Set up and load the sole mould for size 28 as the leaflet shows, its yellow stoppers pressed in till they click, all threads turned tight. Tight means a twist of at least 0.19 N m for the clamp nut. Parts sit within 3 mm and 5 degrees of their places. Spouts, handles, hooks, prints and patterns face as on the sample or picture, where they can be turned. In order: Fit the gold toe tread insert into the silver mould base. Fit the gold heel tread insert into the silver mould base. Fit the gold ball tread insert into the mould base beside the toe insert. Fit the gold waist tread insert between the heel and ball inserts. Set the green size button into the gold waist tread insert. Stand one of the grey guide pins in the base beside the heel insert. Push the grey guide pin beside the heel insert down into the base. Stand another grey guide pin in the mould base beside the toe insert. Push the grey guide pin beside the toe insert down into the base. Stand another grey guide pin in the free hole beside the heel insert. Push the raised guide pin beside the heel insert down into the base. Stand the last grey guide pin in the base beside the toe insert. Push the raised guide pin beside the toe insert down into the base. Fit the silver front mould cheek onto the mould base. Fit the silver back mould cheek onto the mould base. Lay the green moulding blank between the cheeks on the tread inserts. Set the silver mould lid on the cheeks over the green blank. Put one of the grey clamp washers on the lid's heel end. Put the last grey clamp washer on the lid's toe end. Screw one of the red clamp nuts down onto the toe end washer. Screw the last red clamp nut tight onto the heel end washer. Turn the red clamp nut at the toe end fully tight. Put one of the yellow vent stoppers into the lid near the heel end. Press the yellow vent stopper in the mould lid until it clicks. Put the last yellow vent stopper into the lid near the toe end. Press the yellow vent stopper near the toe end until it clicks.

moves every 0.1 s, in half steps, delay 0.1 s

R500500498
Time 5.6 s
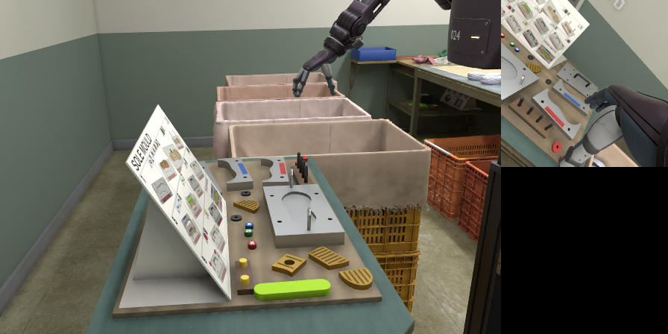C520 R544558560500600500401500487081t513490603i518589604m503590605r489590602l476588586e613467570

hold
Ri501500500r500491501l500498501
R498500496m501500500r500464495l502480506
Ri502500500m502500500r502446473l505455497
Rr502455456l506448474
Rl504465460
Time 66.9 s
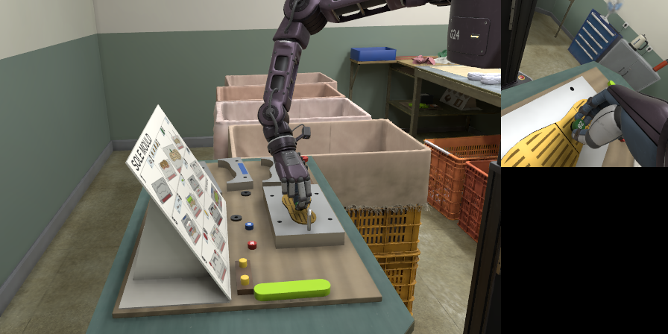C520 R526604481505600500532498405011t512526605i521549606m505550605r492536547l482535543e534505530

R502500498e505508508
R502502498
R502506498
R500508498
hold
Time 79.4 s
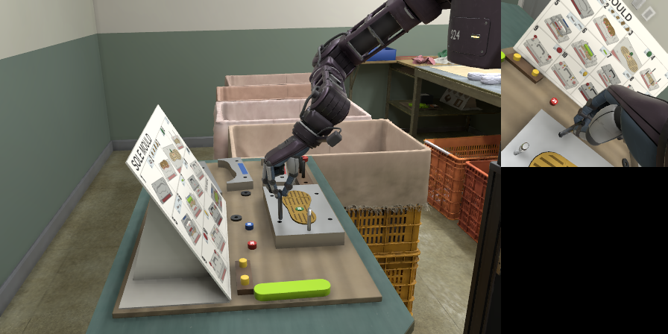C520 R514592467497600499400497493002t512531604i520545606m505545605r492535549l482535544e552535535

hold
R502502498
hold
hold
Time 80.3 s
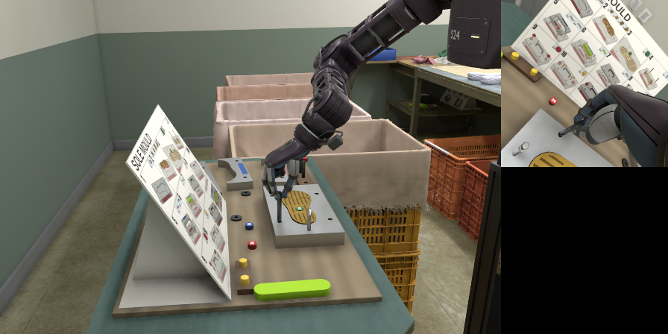C520 R514592468495600500400495494001t513531604i520545606m505545605r492536548l482535544e553536535

R500500498498500498500
R500502498
R500504500
R502508498
R502508498
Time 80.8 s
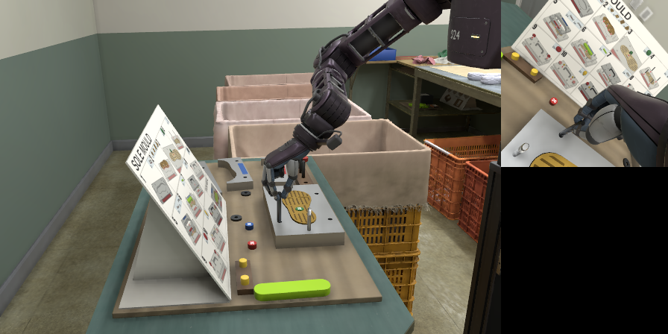C520 R514593468496600499400495494001t513531604i520545606m505545605r492536548l482535544e553536535

R502508498
hold
hold
hold
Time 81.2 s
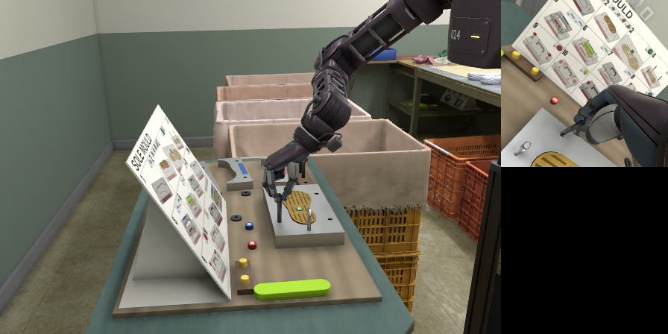C520 R514594468495600499400495494001t513532604i520545606m505545605r492536548l482535544e553536535

R500500498
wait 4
R500500498
hold
hold
Rt501505499i499496499
Rt500501500i500499500m500499500
Rt500499500i500501500m500501500
Rt500497500i500504500m500504500
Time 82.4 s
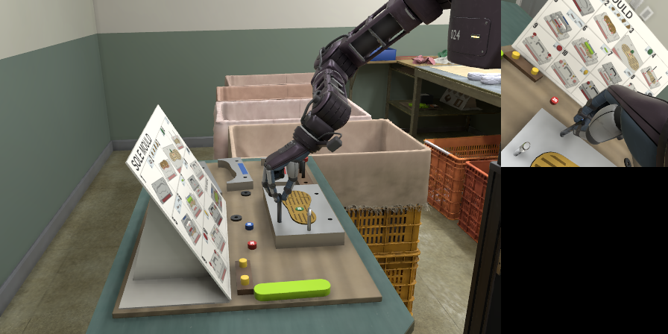C520 R514594467496600499400495494003t512530605i521546606m506546605r492536548l482535544e553536535

Rt500495500i500507500m500507500
Rt500492500i500510499m500509500r500498502l500500502
Rt500496500i500506499m500506500r500498503l500500503
Rr500499506
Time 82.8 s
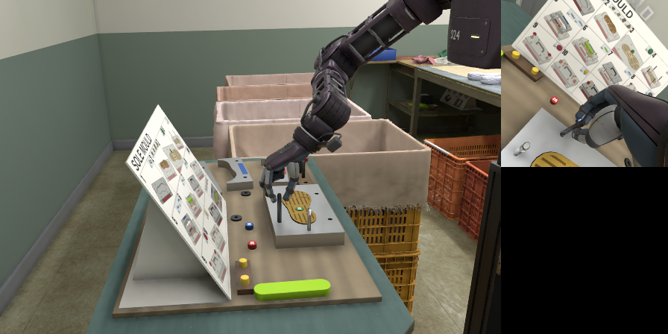C520 R514594468496600499400496494018t512524605i520555605m506554605r492534550l482535545e553536535

Rr500500505l501499504
hold
R502498494
R502498476502500494500i499499500r500500501
